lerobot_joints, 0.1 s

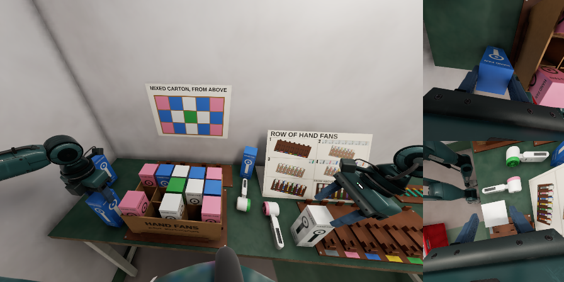R joints 87 85 -92 120 -72 73 -62, 351 -298 192, -1 41 -91, 100 5 1, 64. L joints 102 85 -113 117 85 -79 27, 355 400 144, 0 0 -100, -8 -100 0, 55. Torso joints 419. Base. Head 5 36. Camera 116 8 577, 81 7 -59, 9 -100 0
{"right_j1.pos": 87.0, "right_j2.pos": 85.2, "right_j3.pos": -92.1, "right_j4.pos": 119.6, "right_j5.pos": -71.7, "right_j6.pos": 73.1, "right_j7.pos": -62.5, "right_grip.pos": 58, "left_j1.pos": 101.5, "left_j2.pos": 85.3, "left_j3.pos": -113.1, "left_j4.pos": 116.7, "left_j5.pos": 85.4, "left_j6.pos": -79.4, "left_j7.pos": 26.9, "left_grip.pos": 50, "t1.pos": 419.4, "forward.pos": 0.0, "left.pos": 0.0, "turn_left.pos": 0.0, "pan.pos": 5.0, "tilt.pos": 36.1}

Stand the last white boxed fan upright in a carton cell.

{"right_j1.pos": 87.0, "right_j2.pos": 85.2, "right_j3.pos": -92.1, "right_j4.pos": 119.7, "right_j5.pos": -71.8, "right_j6.pos": 73.1, "right_j7.pos": -62.5, "right_grip.pos": 58, "left_j1.pos": 102.1, "left_j2.pos": 85.5, "left_j3.pos": -112.5, "left_j4.pos": 117.0, "left_j5.pos": 85.8, "left_j6.pos": -80.5, "left_j7.pos": 26.8, "left_grip.pos": 47, "t1.pos": 419.5, "forward.pos": 0.0, "left.pos": 0.0, "turn_left.pos": 0.0, "pan.pos": 5.0, "tilt.pos": 36.1}
